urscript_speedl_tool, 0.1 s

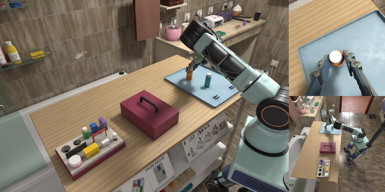R 284 620 1122, -25 84 49, 89 1 45, 37. Base. Camera 706, -2 60 80, 100 3 0

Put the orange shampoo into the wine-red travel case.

speedl(in_tool([0.020, -0.001, -0.034, 0.00, 0.00, 0.00]), a=5)
rq_move(205)
set_base([0.000, 0.000, 0.00])
